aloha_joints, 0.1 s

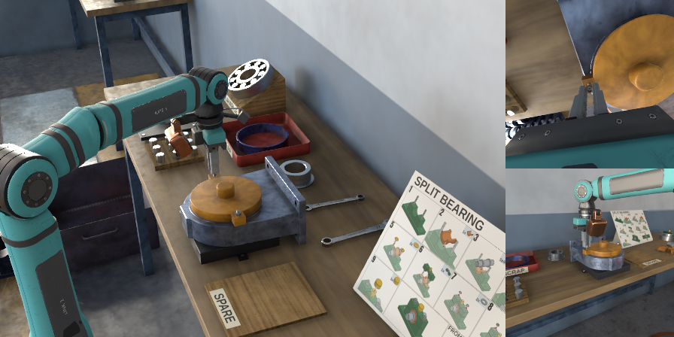R joints -20 -8 105 0 83 -146, 544 171 142, 0 0 -100, -26 -97 0, 12. Camera -222 -1222 1054, 46 73 -50, 83 -56 -5
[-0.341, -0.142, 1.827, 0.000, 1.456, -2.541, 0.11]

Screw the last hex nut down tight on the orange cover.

[-0.341, -0.142, 1.842, 0.000, 1.441, -2.540, 0.00]
